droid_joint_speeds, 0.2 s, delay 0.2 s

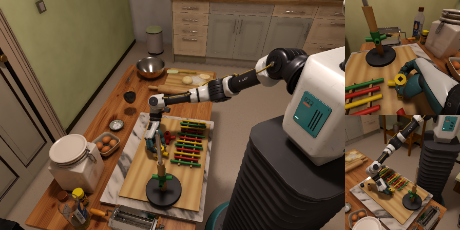R joints 14 42 61 90 -76 -40, 403 -403 826, -22 52 -82, 92 39 0, 30, tips 15 23 124, 24 69 125, 6 68 125, -10 40 63, -21 39 56. Torso joints 432. Base. Camera 573 282 1712, -24 -69 -69, -93 36 -3

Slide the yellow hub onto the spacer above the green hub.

[-0.03, 0.03, 0.07, 0.03, 0.00, 0.05, 0.84, 0.000, 0.000, 0.000, 0.000, 0.000, 0.000, 0.000, 0.000, 0.000, 0.000, 0.004, -0.008, 0.000, 0.000, -0.006, 0.000, 0.000, 0.000, 0.00]
